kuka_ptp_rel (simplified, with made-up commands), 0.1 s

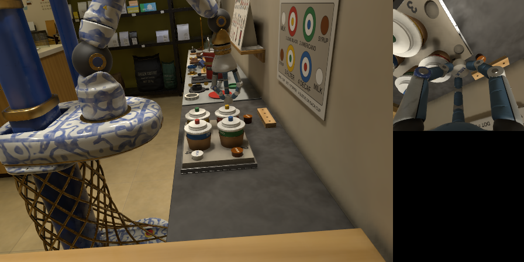R joints -34 26 -19 116 13 36 -20, 465 127 144, 7 1 -100, 89 44 7, 30, tips 0 -20 146, 22 12 146, -21 12 147. Torso joints 530. Base. Camera 369 -808 453, -3 90 -43, 100 -1 -9

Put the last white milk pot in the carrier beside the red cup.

PTP_REL {A1 0.68, A2 2.11, A3 1.19, A4 0.71, A5 1.12, A6 -2.83, A7 -0.69}
GRIP(15.0)
